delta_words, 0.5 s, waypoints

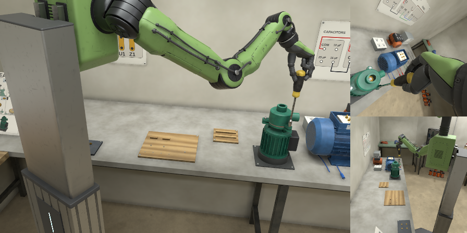R 465 382 1071, 10 96 -26, 94 0 34, 24, tips 15 26 124, 24 65 125, 6 65 125, -10 42 57. Base. Camera 767, 1 46 89, 100 -2 0

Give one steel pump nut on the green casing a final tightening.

R up 47 tipaway 0 close 14t501518496i499492498m500491497r500500500 B500500500
